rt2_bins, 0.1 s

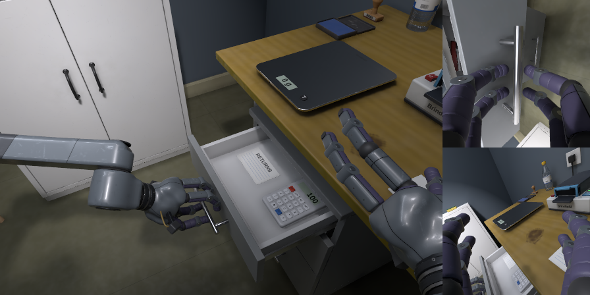R 534 -486 369, 97 25 -7, 21 -91 -36, 151, tips 22 -87 176, 22 87 176, -22 87 176, -22 -87 176. L 564 -152 22, 51 -51 -69, -49 49 -72, 24, tips 22 21 176, 22 -22 176, -22 -22 176, -22 22 176. Camera 163 -381 701, 64 28 -71, 35 -94 -5

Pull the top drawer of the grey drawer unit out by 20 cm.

0 128 128 128 128 128 128 0 128 128 128 128 128 128 128 128 128 128 128 128 126 130 130 128 128 128 212 128 128 128 128 127 128 128 128 128 128 129 128
